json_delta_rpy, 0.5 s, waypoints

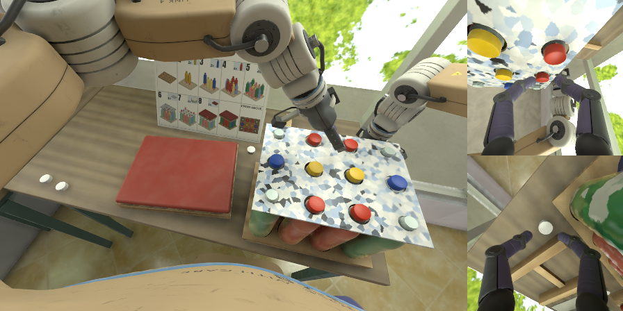R 485 -329 851, 0 0 -100, -64 77 0, 43, tips 0 -30 146, 0 29 147. L 403 -181 1056, 12 -63 -77, 98 18 0, 30, tips 0 23 146, 0 -23 147. Base. Head 7 55. Camera 93 7 1386, 57 7 -82, 13 -99 0

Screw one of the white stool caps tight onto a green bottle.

{"right": {"position": {"x": -0.3, "y": -0.5, "z": -14.0}, "rotation": {"roll": 0.1, "pitch": -0.1, "yaw": 0.0}, "thumb": {"thumb_x": 0.0, "thumb_y": -0.3, "thumb_z": 0.1}, "index": {"index_x": 0.0, "index_y": 0.3, "index_z": -0.4}}, "left": {"position": {"x": 0.0, "y": 0.4, "z": -0.2}, "thumb": {"thumb_x": 0.0, "thumb_y": 0.2, "thumb_z": 0.1}, "index": {"index_x": 0.0, "index_y": 0.0, "index_z": 0.4}}, "base": {"forward": 0.1, "left": 0.0, "turn_left": 0.0}}
